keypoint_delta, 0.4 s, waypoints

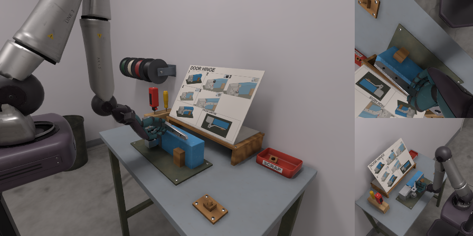R -61 277 650, 78 4 62, 0 100 -7, 21, tips 15 28 124, 20 65 126, 3 64 126, -12 64 121, -28 62 109. Base. Camera 416, 0 35 94, 100 1 0

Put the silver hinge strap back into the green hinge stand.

R502512500501514497501484500t500528489i500482494m501490496r500497499l501498500 B500500500
